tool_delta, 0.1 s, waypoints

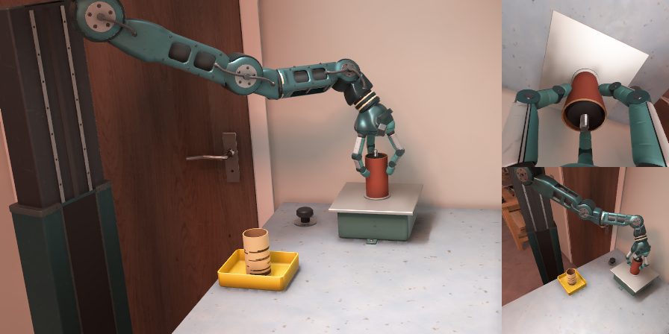R 263 534 1700, 1 100 0, -89 0 47, 48, tips 0 -33 152, 27 16 151, -29 17 152. Base. Camera 1570, -2 28 96, 100 8 0

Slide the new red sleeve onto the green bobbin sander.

R499498502500500498487t500500500i500500500m500500500 B500500500
